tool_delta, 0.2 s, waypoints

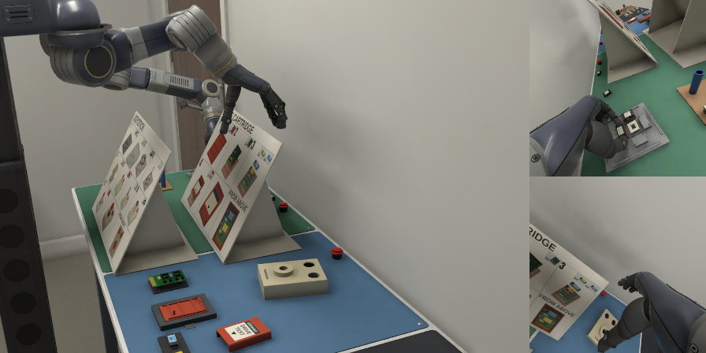R -41 344 1289, 0 100 0, 93 0 37, 96, tips 15 -12 123, 21 106 124, 4 106 125, -13 107 122, -28 104 102. L -187 628 1907, -18 98 -11, -56 -1 83, 13, tips 15 -28 124, 15 -67 125, 7 -45 63, -10 -42 57, -22 -41 52. Base. Camera 666, -1 34 94, 100 4 0

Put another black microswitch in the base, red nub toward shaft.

R500500500t500500500 L499499503500500500487t500494498i501506499m500501501r500500500l500500500 B500500500
